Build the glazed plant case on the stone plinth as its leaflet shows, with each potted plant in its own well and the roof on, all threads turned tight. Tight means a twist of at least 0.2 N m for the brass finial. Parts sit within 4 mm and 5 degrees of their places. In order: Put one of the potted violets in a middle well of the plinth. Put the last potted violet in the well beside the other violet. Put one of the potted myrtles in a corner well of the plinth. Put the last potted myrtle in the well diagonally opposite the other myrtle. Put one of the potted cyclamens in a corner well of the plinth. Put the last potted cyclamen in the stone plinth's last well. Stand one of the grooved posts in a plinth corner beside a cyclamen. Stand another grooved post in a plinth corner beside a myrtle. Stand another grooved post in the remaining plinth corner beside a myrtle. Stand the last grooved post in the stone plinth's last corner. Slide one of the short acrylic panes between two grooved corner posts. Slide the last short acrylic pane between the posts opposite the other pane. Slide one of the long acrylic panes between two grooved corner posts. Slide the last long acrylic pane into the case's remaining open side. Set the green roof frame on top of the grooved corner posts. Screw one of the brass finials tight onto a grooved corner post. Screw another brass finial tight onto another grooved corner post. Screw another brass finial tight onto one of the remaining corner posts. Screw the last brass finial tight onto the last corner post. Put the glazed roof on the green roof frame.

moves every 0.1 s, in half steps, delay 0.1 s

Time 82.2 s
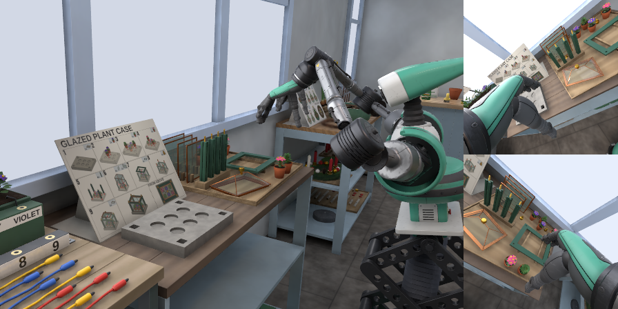C515 R557559667500600500409500541096t515488623i521606624m504606625r487607622l472604602e642550702 L535553573500600500591500458096t515512623i521394624m504394625r487393622l472396602e571549491

hold
R503490499e487512499 L503492499e489510506
R503474497502500501500e472522495 L504474500e475512518
R503458497e462522486 L504458500e466510529
R502456501e463516480 L503456499e469506533
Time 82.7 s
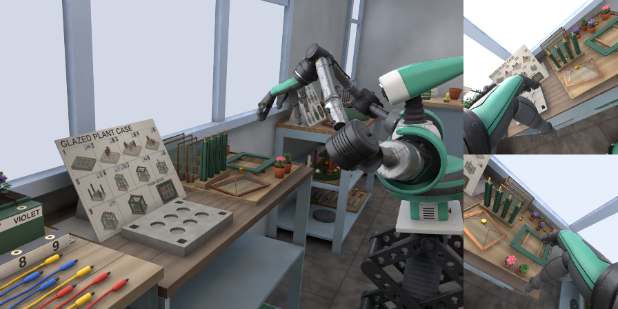C515 R557556667500600500409499541096t515488623i521606624m504606625r487607622l472604602e639552702 L536550573500600501591500458096t515512623i521394624m504394625r487393622l472396602e569551493

R499466502e466518477 L500466500500500500500e473512534
R497488501e466530477 L496486500e472526536
R496500500499500497500e475528483 Le478528528
Re484518491
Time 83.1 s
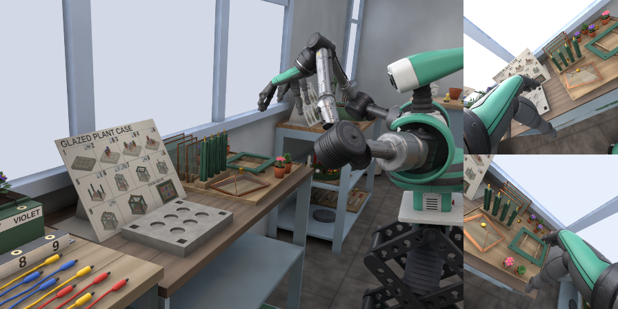C515 R558550667499600500409500541096t515488623i521606624m504606625r487607622l472604602e632556698 L536544573500600501591500458096t515512623i521394624m504394625r487393622l472396602e563553500

R497498501
L502496501
hold
B500501501
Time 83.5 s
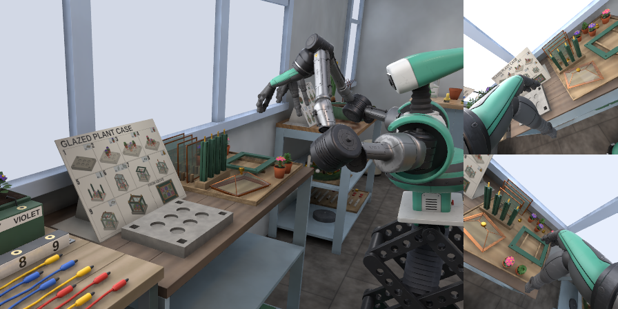C515 R557551667501600500409501541096t515488623i521606624m504606625r487607622l472604602e630558697 L535544573500600500591500458096t515512623i521394624m504394625r487393622l472396602e562555502

B504505504
B509511511
B515519518
L492504494 B520526525
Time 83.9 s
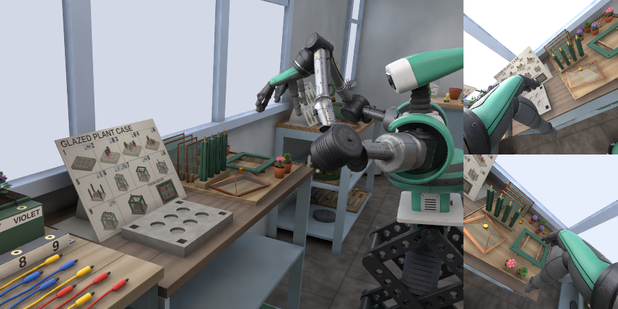C515 R553550664500600499408500539096t515488623i521606624m504606625r487607622l472604602e626558695 L533544570500600500592500460096t515512623i521394624m504394625r487393622l472396602e560555500

B525533531
B529539537
B533545542
B536549545
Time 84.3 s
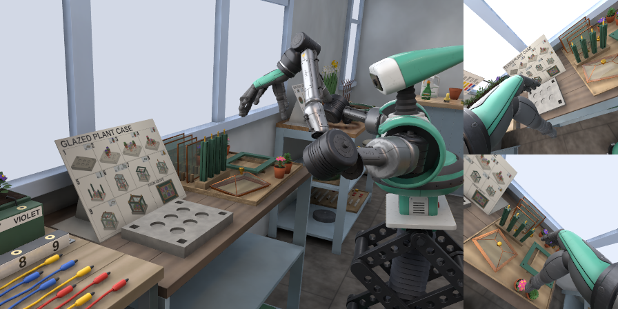C515 R530551645500600500405501531096t515488623i521606624m504606625r487607622l472604602e604558685 L519544550500600500595500468096t515512623i521394624m504394625r487393622l472396602e554555484

B538551548
B539553550
B539554551
B538553549
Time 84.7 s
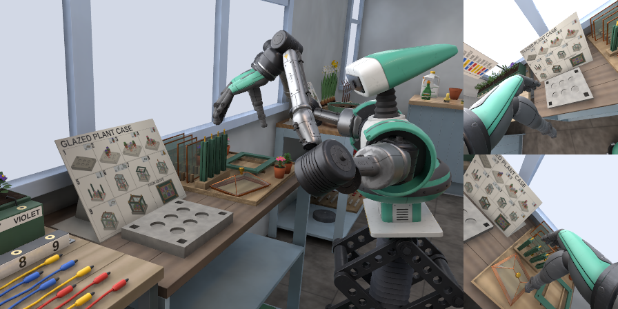C515 R500551614501600500402501518096t515488623i521606624m504606625r487607622l472604602e569558663 L502544518500600500598500481096t515512623i521394624m504394625r487393622l472396602e546555458

B537551547
B535548545
B532543541
B528538536
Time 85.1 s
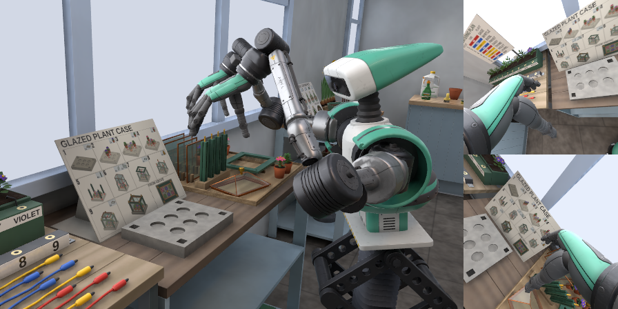C515 R476551580501600500400501505096t515488623i521606624m504606625r487607622l472604602e537558637 L490545484500600501600500494096t515512623i521394624m504394625r487393622l472396602e542555431

B524532530
R505498504499500502500 B519525523
R505498504 B514517516
B508510509
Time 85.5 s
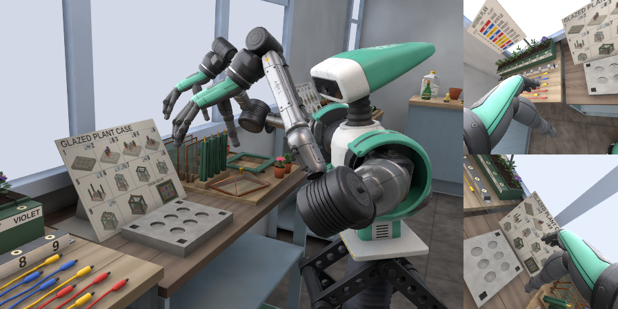C515 R463551557500600500400500497096t515488623i521606624m504606625r487607622l472604602e518558618 L485545464500600501600500502096t515512623i521394624m504394625r487393622l472396602e541555413

hold
hold
hold
hold
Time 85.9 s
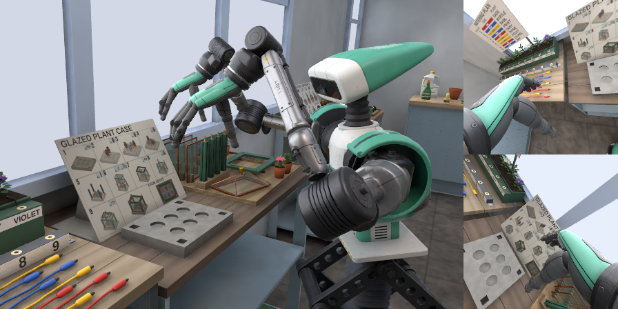C515 R462551556500600500400500496096t515488623i521606624m504606625r487607622l472604602e515558615 L485544462500600500600500503096t515512623i521394624m504394625r487393622l472396602e541555409

hold
hold
Rr500499500
Ri501500500m501500500r500480501l501492504
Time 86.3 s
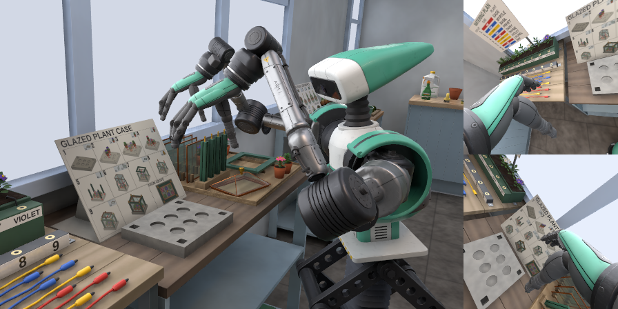C515 R462551555500600500400500496096t515488623i521606624m504606625r487607622l472604602e515558615 L485544461500600500600500503096t515512623i521394624m504394625r487393622l472396602e541555409

Ri502500500m502500500r501448487l503463506
Ri502500500r502439457l507440486
Rr502461448l506449460
Rr502488463l507477456
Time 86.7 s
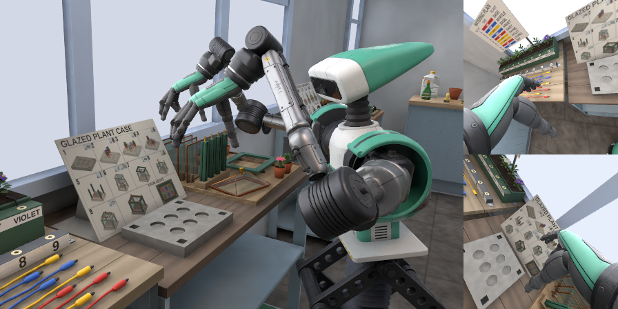C515 R462551555500600500400500496096t515488623i523605624m506606625r489544592l475549598e515558615 L485544462500600500600500503096t515512623i521394624m504394625r487393622l472396602e540555409

Rr501499489l501496476
Rr500500498l500500492
R500500504t500502501i500494501m500497500r500500497l500501495 L503500497
R500504520499502502500t500508501i500489501m500492500e512498522 L511502485500496500500e521498487
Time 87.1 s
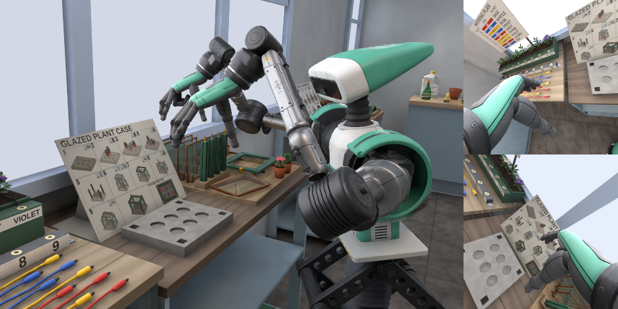C515 R462551555500600500400500496096t515488623i523605624m506606625r490540569l479538563e515558615 L485544462500600500600500503096t515512623i521394624m504394625r487393622l472396602e540555409

R502510542501504503500t500511501i500486500m500488500e528494546 L522504468500494500500e538498477
R502516572500508504500t500513501i501488500m500488500e550488573 L534508449500490500500
R504522595500510504500t500512500i501490500m500488500e571486590 L545510434500486500500
R504528610500510504500t500511500i500494500m500489500e575502585 L550512426500484500500
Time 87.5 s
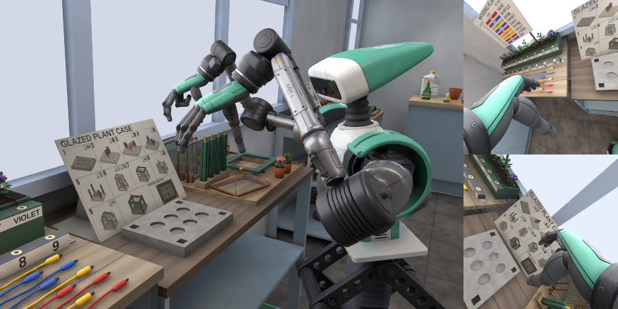C515 R462553566498600500400498500074t515501625i524588625m506592625r490540566l479539560e520557623 L490546454500600500600500508096t515512623i521394624m504394625r487393622l472396602e547555405

R505528613502510505500t500505500i500496500m500498500e575514575 L551512424500484500500
R504528614501512507500t501518499i499490500m500492499r500501498l500500498 L551512424500484500500
R504530614501512507500t500501500i500499500m500499500r500501500l500499500 L549514423498484499500
R502528616502512505500t500511499i500496500m500492499r500501499l500500499 L551512424498484499500
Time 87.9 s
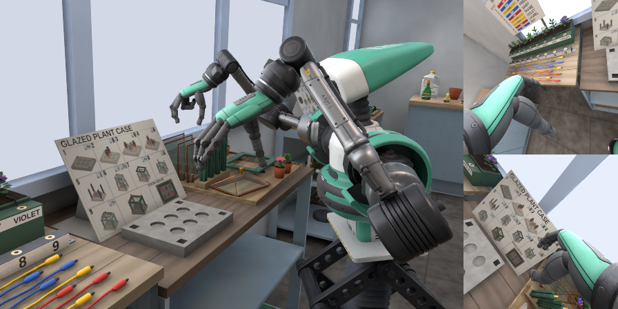C515 R463559588494600501400494507049t516517624i523579625m506583625r490540565l479539559e535559639 L500549439499600501598501520096t515512623i521394624m504394625r487393622l472396602e565557398

R502528616502510505500t499493500i500505500m501501500r500500501l500500501 L551512424500484500500
R502528616502510505500 L551512424500484500500
R504528614501512507500 L549514423501484498500
R504528614501512507500 L549512423499484497500
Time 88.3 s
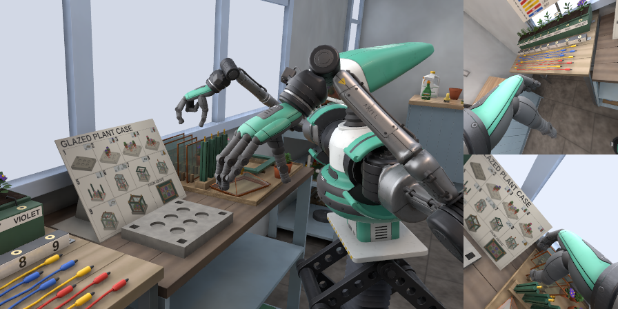C515 R463565611490599503402490514056t515512624i523583625m507582625r490540566l479539559e552561648 L510551424499600500595501530096t515512623i521394624m504394625r487393622l472396602e588556396

R502530616501512507500 L549512423498484499500e585500520
R502530616501512507500 L548512427500484500500e576508521
R502532614502512505500 L546512432500486500500
R502532614502512505500 L536510446500488500500
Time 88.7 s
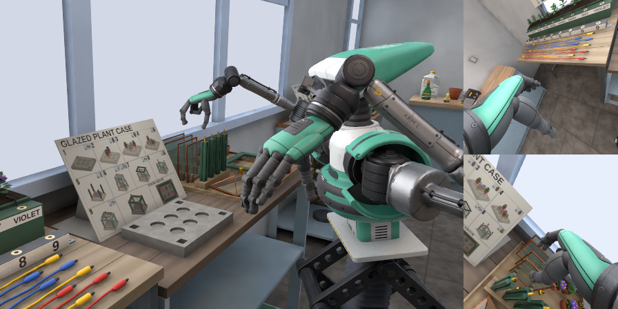C515 R463571635486599505404485522058t515510624i523583625m507583625r490540566l479539560e567560652 L519554409500600501591500540096t515512623i521394624m504394625r487393622l472396602e606556400

R503534612501512507500 L525506461498492499500
R503536612503512508500 L512502481
R501538613503510508500 L505500493
R501540611501510507500
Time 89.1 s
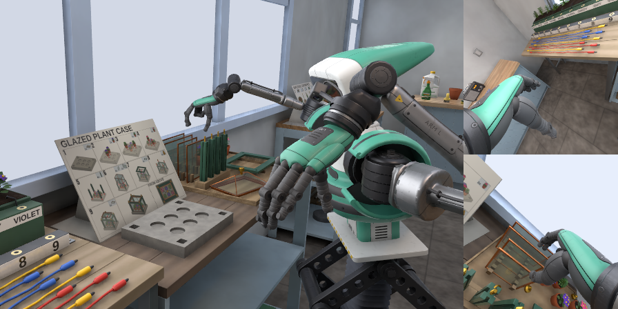C515 R464578657482598507406481530058t515510624i523583625m507583625r490540566l479539560e577557653 L524555402500600500590500545096t515512623i521394624m504394625r487393622l472396602e613557403

R501540611501512507500
R503540612501512507500
R502542609502512505500
R503540603502510505500
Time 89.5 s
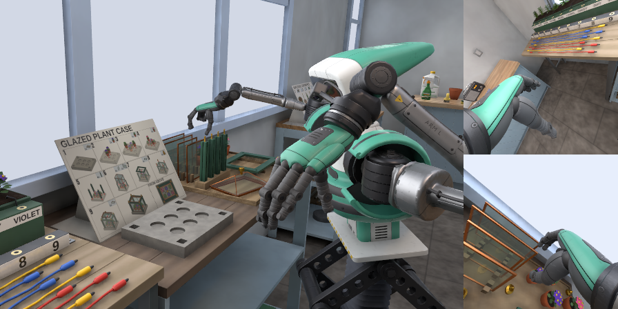C515 R464586680479597509410477536058t515510624i523583625m507583625r490540566l479539560e580556653 L524555402500600500590500545096t515512623i521394624m504394625r487393622l472396602e613557403

R501542591502510505500
R500544567502508505500
R500550541
R499548517
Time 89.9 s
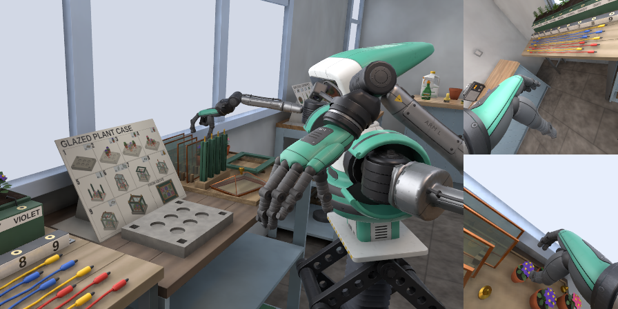C515 R464595697476597511413474542058t515510624i523583625m507583625r490540566l479539560e577558653 L524555402500600500590500545096t515512623i521394624m504394625r487393622l472396602e613557403

R500540506
R500524500
hold
hold
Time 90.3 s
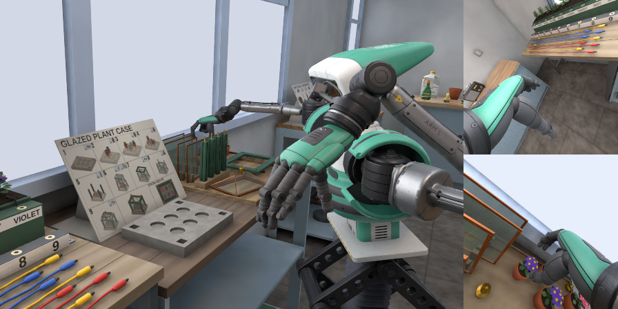C515 R464602698476596512413474542058t515510624i523583625m507583625r490540566l479539560e577558653 L524555402500600500590500545096t515512623i521394624m504394625r487393622l472396602e613557403

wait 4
R498498499
hold
hold
hold
R500514500
R500528500
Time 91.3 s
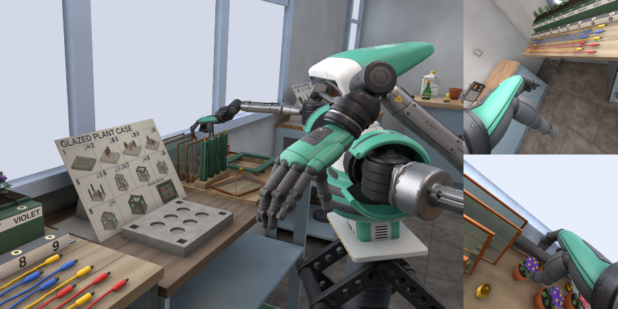C515 R464602698476596512413473542058t515510624i523583625m507583625r490540566l479539560e576558653 L524555402500600500590500545096t515512623i521394624m504394625r487393622l472396602e613557403

R499544502
R501550503
R501554503
R502550501
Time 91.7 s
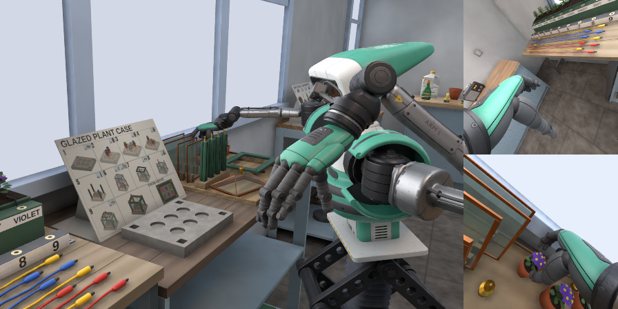C515 R464611698476596512413474542058t515510624i523583625m507583625r490540566l479539560e576559653 L524555402500600500590500545096t515512623i521394624m504394625r487393622l472396602e613557403

R500542500
R500530500
R500516500
hold
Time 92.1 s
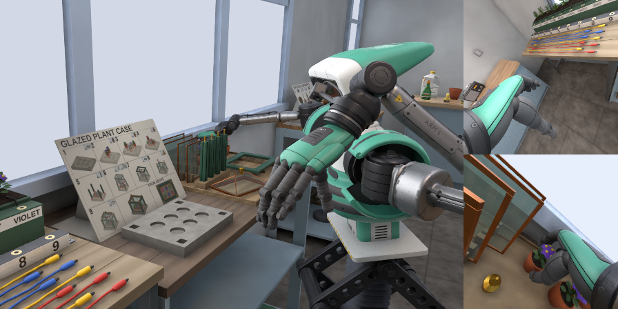C515 R464619698476596512413474542058t515510624i523583625m507583625r490540566l479539560e574561653 L524555402500600500590500545096t515512623i521394624m504394625r487393622l472396602e613557403

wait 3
Rt500506500i500495500m500495500
R500500500
Rt500506500i500495500m500495500
Rt500504500i500495500m500496500
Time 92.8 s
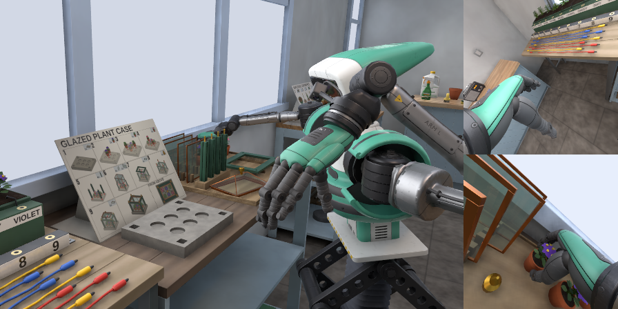C515 R464619698476596512413473542050t515514624i523580625m507579625r490540566l479539560e574561653 L524555402500600500590500545096t515512623i521394624m504394625r487393622l472396602e613557403

Rt500499500i500495500m499500500
Rt500499500i501500500
Rt501506500i500499500m500498500r500500499l500500499
Rt501512498i499496499m500495499r500500497l500500497
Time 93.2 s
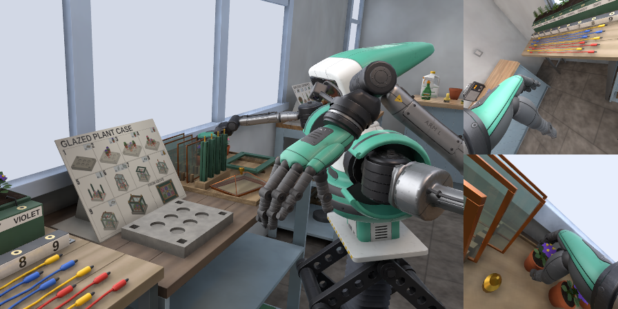C515 R464619698476596512413473542048t515514625i524576626m506578625r490540566l479539560e574561653 L524555402500600500590500545096t515512623i521394624m504394625r487393622l472396602e613557403

Rt501515498i499493499m500493499l501500497
Rr500500497
Rt500514498i500491499m500492498r500500497l501501498
Rm500492498l501501498
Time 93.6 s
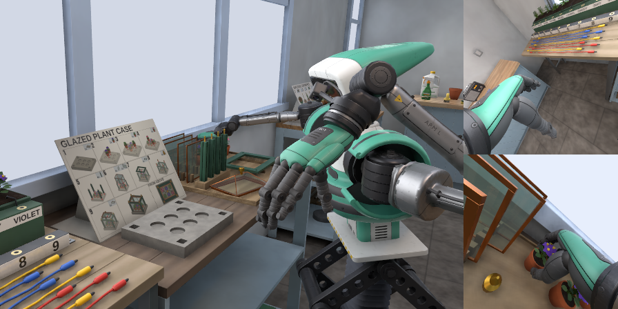C515 R464619698476596512413474542044t515518624i524576625m506577625r491540563l479539557e574561653 L524555402500600500590500545096t515512623i521394624m504394625r487393622l472396602e613557403

Ri499492499r500500497l500500498
Rt501514498l500500498
Rr499500497l500500498
R500494500
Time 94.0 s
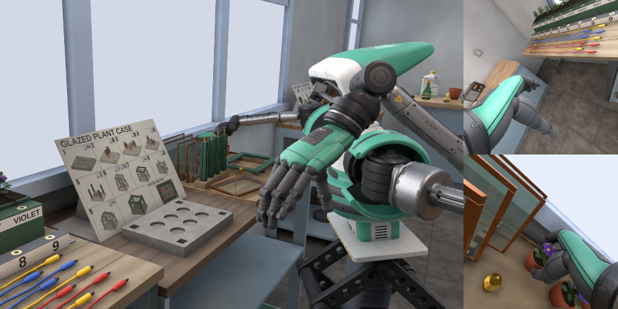C515 R464619698476596512413474542043t515517624i524575625m506576625r491540559l479540554e574561653 L524555402500600500590500545096t515512623i521394624m504394625r487393622l472396602e613557403

R500478500r500501498l500501498
R500456500
R501430498
R502412496r499501499l500501499
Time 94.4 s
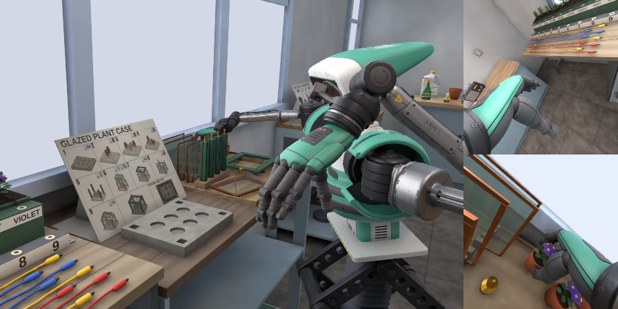C515 R464614699476596512413473542043t515517624i524575625m506576625r490541557l479541551e575560653 L524555402500600500590500545096t515512623i521394624m504394625r487393622l472396602e613557403

R500400489500498500500
R500396480500496500500
R498396462500492500500r500502499e511498500
R499398450500490500500e506500500
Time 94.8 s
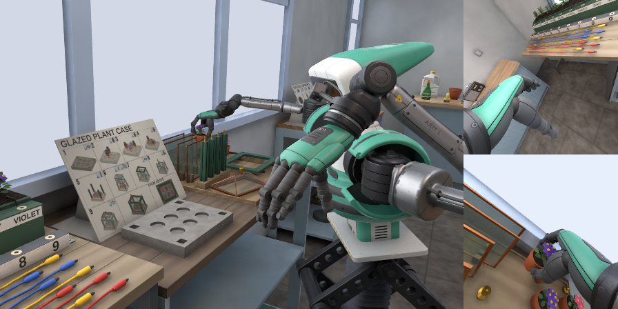C515 R464594696476596512412473540043t515517624i524575625m506576625r490542556l478542551e577558653 L524555402500600500590500545096t515512623i521394624m504394625r487393622l472396602e613557403

R498400438500486500500
R496406431500484500500
R494422415500482500500
R495440403500480500500
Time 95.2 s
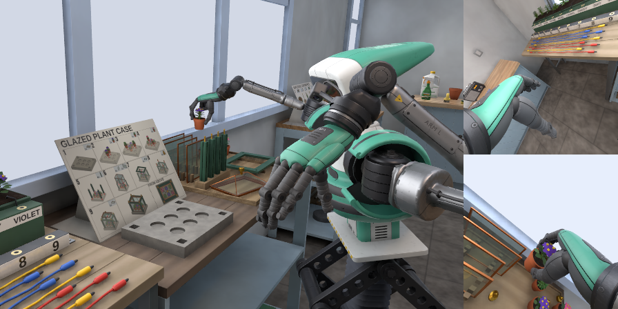C515 R463574683474596510409473531043t515517624i524575625m506576625r490543555l478542551e578557653 L524555402500600500590500545096t515512623i521394624m504394625r487393622l472396602e613557403

R495464392498476499500
R495484387498474499500
R494500385498474499500
R495506383498474499500
